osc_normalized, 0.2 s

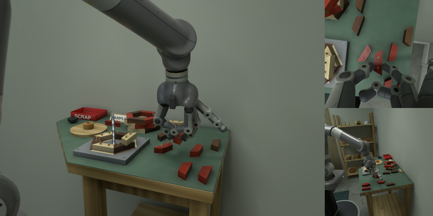R 563 -52 76, 24 10 -97, 39 -92 0, 19, tips 0 -24 176, 30 126 155, 0 18 178, -30 -25 119. Camera -18 -446 336, 76 60 -25, 62 -78 1

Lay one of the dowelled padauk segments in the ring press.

[-0.049, 0.279, 0.132, -0.001, -0.004, 0.417, 0.95, 0.000, 0.000, 0.000, 0.000, 0.000, 0.000, 0.000, 0.000, 0.000, 0.000, 0.000, 0.000]
